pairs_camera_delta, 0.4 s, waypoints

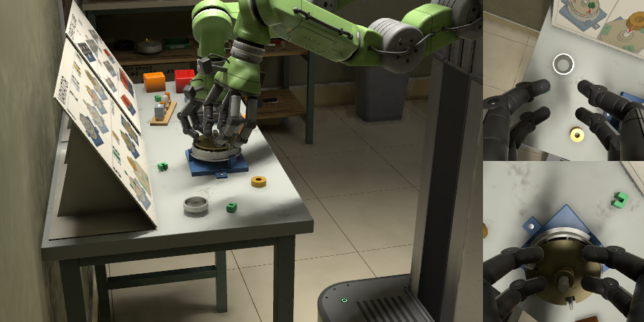R -67 -46 1450, -3 94 34, -86 -19 47, 37, tips 18 -27 131, 18 27 131, -18 26 131, -18 -26 131. L -36 -47 1255, -29 93 23, -50 -35 79, 30, tips 18 23 147, 18 -23 147, -18 -24 147, -18 23 147. Base. Camera 605, -1 -91 -40

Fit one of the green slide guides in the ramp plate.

R: position x=-25 y=-40 z=+42 rotation rx=+2.1 ry=+12.7 rz=+5.8 grip=-11 thumb thumb_x=+0 thumb_y=+6 thumb_z=+0 index index_x=+0 index_y=-5 index_z=+0 middle middle_x=+0 middle_y=-5 middle_z=+0 ring ring_x=+0 ring_y=+5 ring_z=+0 | L: position x=+0 y=+0 z=+0 grip=+1 thumb thumb_x=+0 thumb_y=+0 thumb_z=+0 index index_x=+0 index_y=+0 index_z=+0 middle middle_x=+0 middle_y=+1 middle_z=+0 ring ring_x=+0 ring_y=+0 ring_z=+0 | base forward=+0 left=+0 turn_left=+0.0
